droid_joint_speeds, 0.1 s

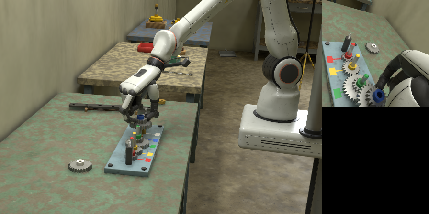R joints -23 10 123 51 29 -83, 508 306 75, -7 9 -99, 64 77 3, 20, tips 25 38 154, 24 96 156, 9 64 89, -15 61 79, -31 60 72. Torso joints 497. Base. Camera 144 1722 628, 19 -93 -32, -97 -22 5

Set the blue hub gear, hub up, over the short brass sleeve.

[0.00, 0.05, 0.01, 0.12, -0.04, -0.12, 0.96, 0.000, 0.000, 0.000, 0.000, 0.000, 0.000, 0.000, 0.000, 0.000, 0.000, 0.000, 0.000, 0.000, 0.000, 0.000, 0.000, 0.000, 0.000, 0.00]
